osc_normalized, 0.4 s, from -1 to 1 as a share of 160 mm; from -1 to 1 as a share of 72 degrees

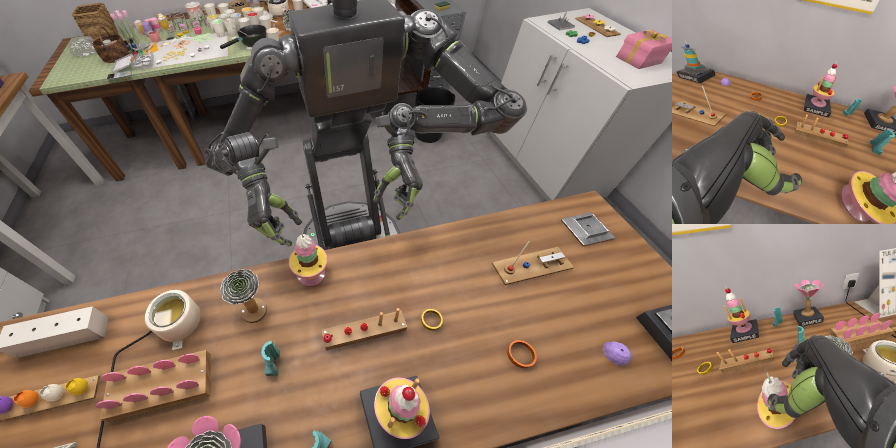R 476 -262 198, 33 58 -75, 86 -50 -1, 31, tips 15 15 124, 15 79 125, 6 43 74, -10 40 66, -22 40 58. L 460 -15 185, 35 -62 -71, -87 -50 0, 39, tips 15 -10 125, 15 -84 125, 7 -43 74, -10 -40 66, -21 -40 59. Base. Camera 968 -242 820, -61 11 -79, 24 97 -6

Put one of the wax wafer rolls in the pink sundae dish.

[0.157, 0.181, 0.228, 0.000, 0.000, 0.000, 0.35, 0.000, 0.000, 0.000, 0.000, 0.000, 0.000, 0.000, 0.000, 0.000, 0.000, 0.000, 0.000, 0.000, 0.000, 0.000, -0.001, -0.002, 0.000, 0.000, 0.000, 0.000, 0.19, 0.000, 0.000, 0.000, 0.000, 0.000, 0.000, 0.000, 0.000, 0.000, 0.000, 0.000, 0.000, 0.000, 0.000, 0.000, 0.000, 0.000, 0.000]
